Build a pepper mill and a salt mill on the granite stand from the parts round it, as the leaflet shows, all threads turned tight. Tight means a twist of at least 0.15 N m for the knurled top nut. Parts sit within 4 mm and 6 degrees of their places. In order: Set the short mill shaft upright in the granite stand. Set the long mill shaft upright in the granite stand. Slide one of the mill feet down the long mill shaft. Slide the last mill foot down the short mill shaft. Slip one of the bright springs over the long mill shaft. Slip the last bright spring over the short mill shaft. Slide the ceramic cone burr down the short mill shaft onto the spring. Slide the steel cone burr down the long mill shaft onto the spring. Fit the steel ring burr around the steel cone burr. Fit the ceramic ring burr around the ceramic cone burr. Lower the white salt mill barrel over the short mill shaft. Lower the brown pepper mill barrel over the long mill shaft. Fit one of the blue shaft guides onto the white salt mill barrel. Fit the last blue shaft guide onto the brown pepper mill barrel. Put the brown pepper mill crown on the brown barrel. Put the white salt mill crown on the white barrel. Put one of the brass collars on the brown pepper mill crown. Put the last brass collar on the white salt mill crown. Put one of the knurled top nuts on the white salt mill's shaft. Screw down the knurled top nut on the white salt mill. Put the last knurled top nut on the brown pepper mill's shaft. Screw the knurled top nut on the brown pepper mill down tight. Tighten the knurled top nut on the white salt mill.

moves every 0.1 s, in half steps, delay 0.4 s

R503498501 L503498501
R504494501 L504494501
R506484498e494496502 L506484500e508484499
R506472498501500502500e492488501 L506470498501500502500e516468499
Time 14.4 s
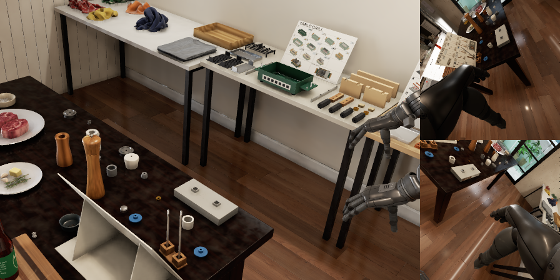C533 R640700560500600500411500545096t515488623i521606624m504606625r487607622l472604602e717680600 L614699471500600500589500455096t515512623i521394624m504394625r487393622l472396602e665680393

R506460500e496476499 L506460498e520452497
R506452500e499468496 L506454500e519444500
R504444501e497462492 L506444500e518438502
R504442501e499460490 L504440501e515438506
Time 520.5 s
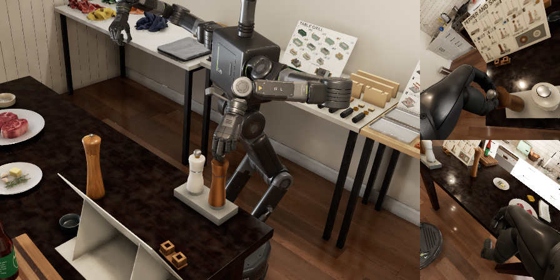C533 R415693747523597489458500409015t517526607i518568607m506544574r490540566l479539560e471676814 L520709556501600500555500584017t516470624i524438625m506437625r490460558l479459552e613656583

hold
hold
L498500501500532500500
L498500501500566500500
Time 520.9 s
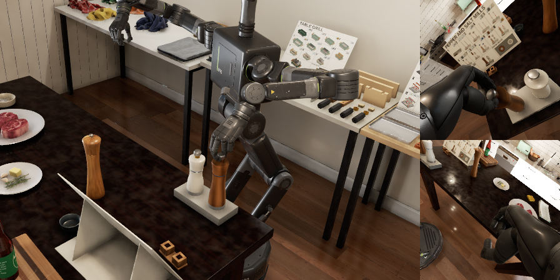C533 R415693747523597489458500409015t517526607i518568607m506544574r490540566l479539560e471676814 L520709555499600499573501569017t516469624i524438625m506437626r490458556l478458551e615655586

L499500498500582500500e508524499
L499500498500586500500
L499500498500588500500
L497498499500564500500t499483495r500499499
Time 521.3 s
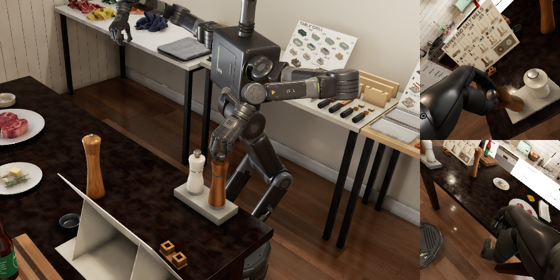C533 R415693747523597489458500409015t517526607i518568607m506544574r490540566l479539560e471676814 L520709555500600500577501563017t516469624i524439625m506437626r490458556l478458551e616655586

L497498499500530500500
hold
hold
L499500503
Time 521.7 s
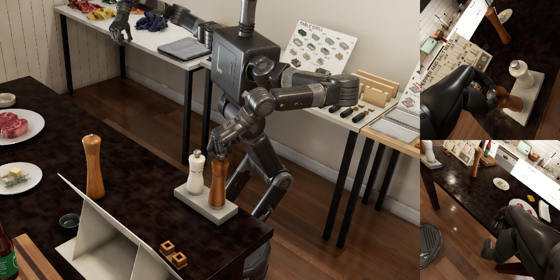C533 R415693747523597489458500409015t517526607i518568607m506544574r490540566l479539560e471676814 L520709555500600500599500511017t517469624i524438625m506437626r490458556l478458551e616661584

Lt498490497i499505499m500506498
L498500501500502500500t500498500i500501500m500501500
Lt500501500i500499500m500499500
Lt500501500i500499500m500498500
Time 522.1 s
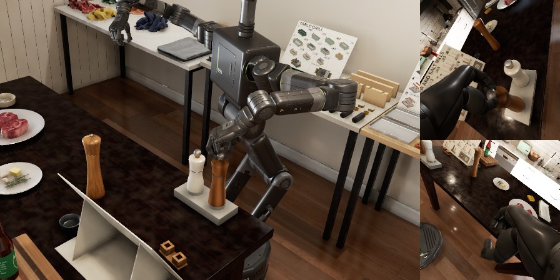C533 R415693747523597489458500409015t517526607i518568607m506544574r490540566l479539560e471676814 L520709555500600500600500498017t517469624i524438625m506437626r490457556l478458551e615663583

Lt500501500i500498500m500498500
Lt500502500i500497500m500497500
Lt499505500i500494500m500495500r500501502l500501502
Lr500501504l501502503
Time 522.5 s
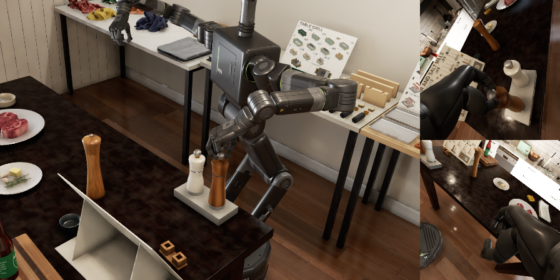C533 R415693747523597489458500409015t517526607i518568607m506544574r490540566l479539560e471676814 L520709555499600500600501497020t517471625i524437625m506436626r490457556l478458551e615663583

Lr500503505l501502506
Lm500499499r500501506l500500504
Lt499500500i499499500l500500503
Lr500499503l500500502
Lr500500502
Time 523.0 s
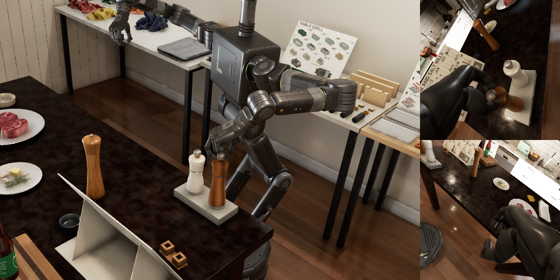C533 R415693747523597489458500409015t517526607i518568607m506544574r490540566l479539560e471676814 L520710555499600500600501497030t516476625i524431625m506430626r490459559l479460554e615663583

Lr500500502
L498500501t500494500i500505500m500504500l501501501
hold
Lt500494500i500505500m500504500
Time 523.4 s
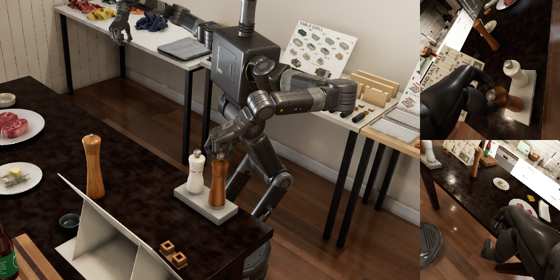C533 R415693747523597489458500409015t517526607i518568607m506544574r490540566l479539560e471676814 L520709555499600500600501497032t515476625i523430625m506430625r490460565l478460558e615663583

Lt500494500i500505500m500505500
Lt500499499i500505500
Li500505500m500499500
Lt500493498i500502499m500502499
Lt502478493i499507497m500508496r500500498l500500499
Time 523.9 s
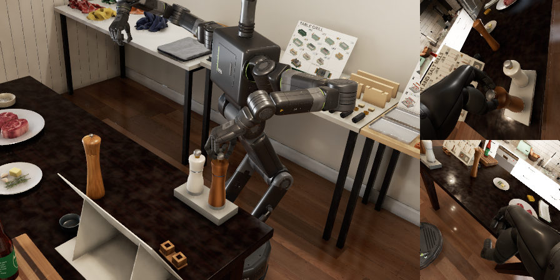C533 R415693747523597489458500409015t517526607i518568607m506544574r490540566l479539560e471676814 L520710556499600500600501497022t515471625i523435625m506434625r490460566l479461559e615663583

Lt503470489i498511495m500513495r500500497l500500497
Lt502473490i498512496
L497498499500504500500i498512496m499513495r500500497l501499497
L497498499500518500500t502474490r500500497
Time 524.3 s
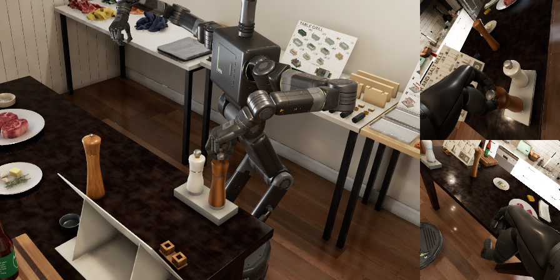C533 R415693747523597489458500409015t517526607i518568607m506544574r490540566l479539560e471676814 L520710556499600500600501497019t515471624i524439626m506435625r490460566l479461559e615663583

L497500499500532500500t502472489i498514495m499514494l501499498
L497500499500538500500t502470487m499515493r500500497l500500498
L497498499500538500500t502467485i497516494m500516493l500500498
L497498499500538500500t502466484i496515494m500518492r500499497l500500498
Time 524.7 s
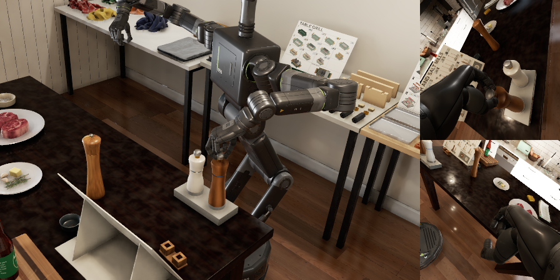C533 R415693747523597489458500409015t517526607i518568607m506544574r490540566l479539560e471676814 L520710556499600500600501495016t516468624i524439625m506436625r490460562l479460556e614664582

L497498499500538500500l500499498
L498500501499538498500t500467484
L498500501499538498500m500518491r500499499
L498500501500538500500
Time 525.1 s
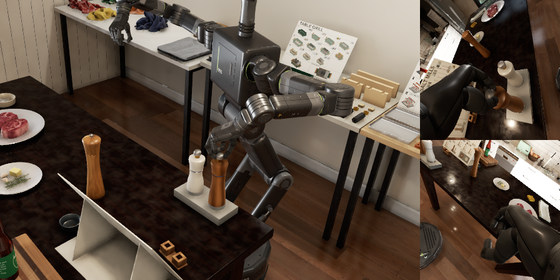C533 R415693747523597489458500409015t517526607i518568607m506544574r490540566l479539560e471676814 L520710556499600500595501470013t518466624i524440625m505436625r490460559l479460553e610667578

L497498499500532500500t497468485i498516494r499499499l500499499
L497498499500518500500
hold
hold
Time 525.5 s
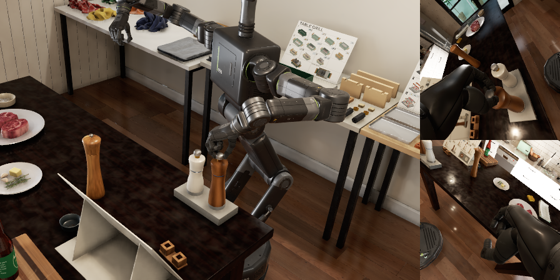C533 R415693747523597489458500409015t517526607i518568607m506544574r490540566l479539560e471676814 L520710556500600500584500446012t519465624i523440625m505436625r490458557l479459551e605671574

Lt498473488i498512495m501516493r500499500
Lt498488496i499505498m501507497
Lt500501500i500499500m499500500r500501500
Lm500499500r500501500
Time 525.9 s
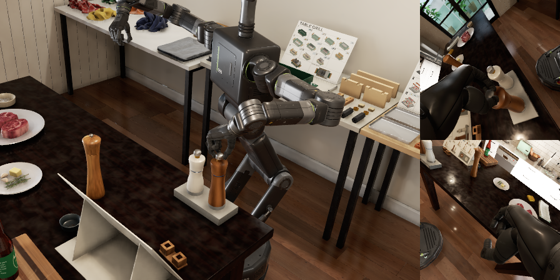C533 R415693747523597489458500409015t517526607i518568607m506544574r490540566l479539560e471676814 L520710555499600500577501437012t520465624i524441625m505436625r490457556l478458551e603672573

Lt500501500i500499500m500498500
Lt499501500i500498500m500498500
Lt499504500i500495500m500496500l500500501
Lt497509500i499491500m501493500r500502503l500501501
Lt495509500i500493500m501495500r500501506l501502505
Lt495507499m501499500l501503505
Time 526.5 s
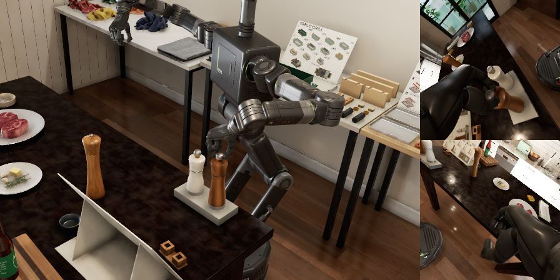C533 R415693747523597489458500409015t517526607i518568607m506544574r490540566l479539560e471676814 L520710556499600500577501437017t520468624i524439625m504434625r490458556l478458551e603672573

Lt498501500m501503500r500500503l501501505
Lr500500502l500500504
L500500500500498500500r500500502
L500500500500470500500t500499500r500500502
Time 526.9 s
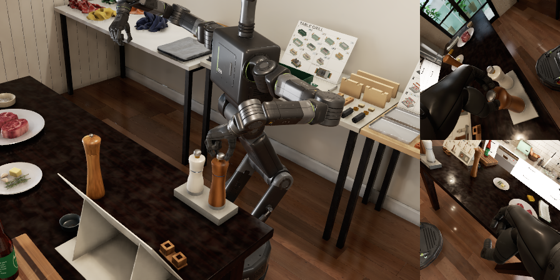C533 R415693747523597489458500409015t517526607i518568607m506544574r490540566l479539560e471676814 L520710555499600500577501436033t516477624i524430625m505427625r490460560l478460554e603672573

L500500500500434500500t500499500r500500502
L500498500500408500500r500500502e560466545
L500498500500402500500
L498496501501406502500
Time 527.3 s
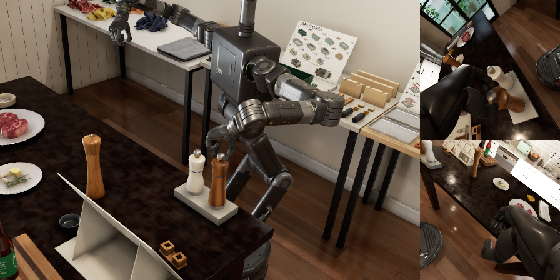C533 R415693747523597489458500409015t517526607i518568607m506544574r490540566l479539560e471676814 L520710555499600500578501438032t515477624i524430625m506430625r490460564l478461559e604671574

L498498501500408500500
L498498501500412500500e515440531
L496500499501416502500
L496498499501428502500
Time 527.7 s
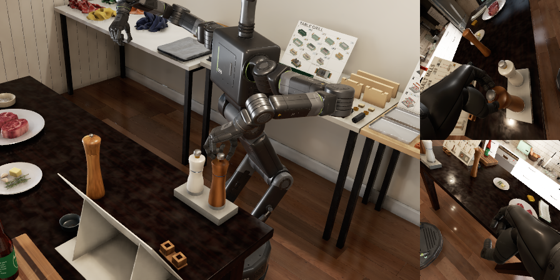C533 R415693747523597489458500409015t517526607i518568607m506544574r490540566l479539560e471676814 L520710555500600500600500495031t515476624i524430625m506431625r490460566l478460559e615663583

L497498499501456502500
hold
hold
L497500499500500500500t500496500i500503500m500504500
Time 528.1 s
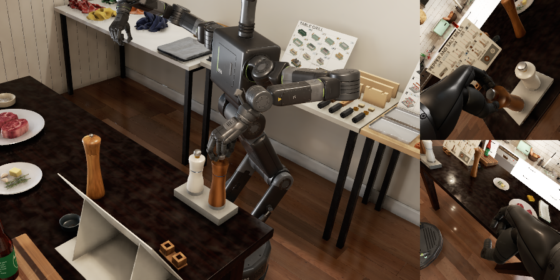C533 R415693747523597489458500409015t517526607i518568607m506544574r490540566l479539560e471676814 L520710555500600500589500546031t515476624i524430625m506431625r490460566l478460559e616655587

Lt500495500i500504500m500505500
Li500504500m500505500
Lt500496500i500504500m500505500
Lt500496500i500504500m501500500
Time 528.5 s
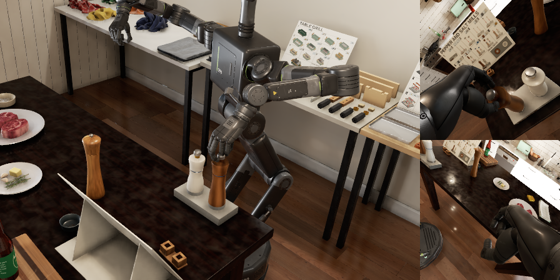C533 R415693747523597489458500409015t517526607i518568607m506544574r490540566l479539560e471676814 L520710555499600500578501562031t515476624i524430625m506431625r490460566l478460559e616652587

Lt500501500i500504500m500499500
Li500504500
Li500505500
Li500505500
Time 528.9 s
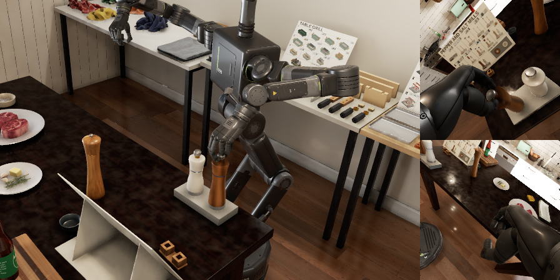C533 R415693747523597489458500409015t517526607i518568607m506544574r490540566l479539560e471676814 L520710555499600500578501562022t515472624i524435625m506436626r490460566l478460559e616653587

Lt500492498i499503499m500504498
Lt501483496i498505498m500508497r500500497l501500498
Lt502482495i498506497m500508497
L499498498500504500500t502482495i499509497m500509497r500500497l501500497
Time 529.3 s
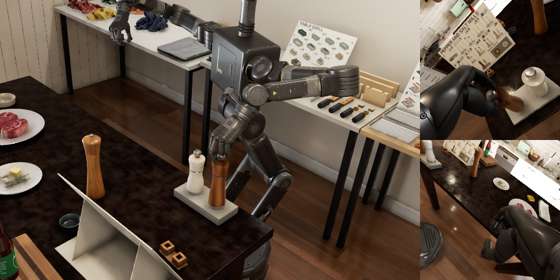C533 R415693747523597489458500409015t517526607i518568607m506544574r490540566l479539560e471676814 L520710555499600500578501562021t515473625i524440626m506434626r490460566l478460559e616653587

L499498498500518500500t502479493i498511496m499511496r500500497
L499498498500530500500t503476491i498512495m499512495l500500498
L500500500500536500500r500500497l500500498
L498500501500538500500t501476491i498513495m500512495l500499498
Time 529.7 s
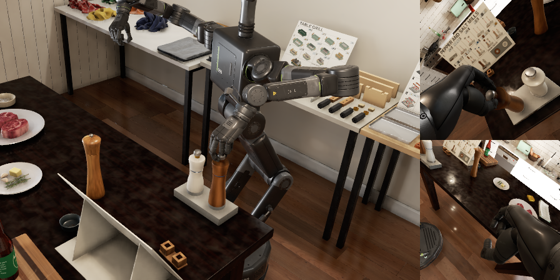C533 R415693747523597489458500409015t517526607i518568607m506544574r490540566l479539560e471676814 L519710555499600500578501562017t515470624i523440625m506436625r490460563l479460557e616653587

L497498499500538500500r500499497l500499498
L499498498500538500500t499476491m500512495l500499498
L499498498500540500500t498472488i497515494m500513494r500499498l500499498
L498498501500540500500t498468486i497517493m500514493r500499498
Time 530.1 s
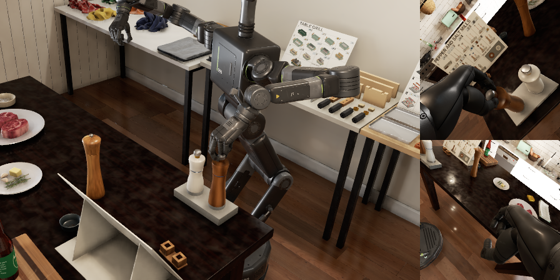C533 R415693747523597489458500409015t517526607i518568607m506544574r490540566l479539560e471676814 L520710555499600500588501548015t517469624i524440625m506437625r490460561l479460555e616654587

L498498501500538500500t498467485i497518493m499515493l500499499
L498498501500534500500r500499499
Lr499499499
L497498499499508498500m501515493r499499499
